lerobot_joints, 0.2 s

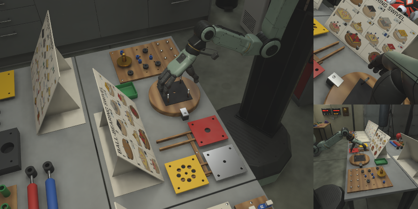R joints 31 -1 121 9 -85 -7, 502 -191 97, 2 7 -100, 94 -35 -1, 115, tips 20 -24 142, 27 136 142, 5 136 144, -16 137 139. Torso joints 710. Base. Camera 1275 382 1071, -49 -45 -75, -67 75 -2
{"j1.pos": 31.3, "j2.pos": -0.6, "j3.pos": 121.0, "j4.pos": 9.3, "j5.pos": -84.7, "j6.pos": -7.1, "grip.pos": 100, "thumb_x.pos": 19.7, "thumb_y.pos": -23.9, "thumb_z.pos": 141.7, "index_x.pos": 27.1, "index_y.pos": 136.0, "index_z.pos": 142.3, "middle_x.pos": 4.9, "middle_y.pos": 136.0, "middle_z.pos": 143.6, "ring_x.pos": -16.5, "ring_y.pos": 137.1, "ring_z.pos": 138.7, "t1.pos": 710.3, "forward.pos": 0.0, "left.pos": 0.0, "turn_left.pos": 0.0}

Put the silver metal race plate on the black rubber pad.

{"j1.pos": 27.8, "j2.pos": -0.3, "j3.pos": 120.6, "j4.pos": 12.5, "j5.pos": -85.5, "j6.pos": -11.7, "grip.pos": 100, "thumb_x.pos": 19.8, "thumb_y.pos": -23.9, "thumb_z.pos": 141.7, "index_x.pos": 27.1, "index_y.pos": 135.9, "index_z.pos": 142.4, "middle_x.pos": 4.9, "middle_y.pos": 136.0, "middle_z.pos": 143.7, "ring_x.pos": -16.5, "ring_y.pos": 137.6, "ring_z.pos": 138.2, "t1.pos": 710.3, "forward.pos": 0.1, "left.pos": 0.0, "turn_left.pos": 0.0}
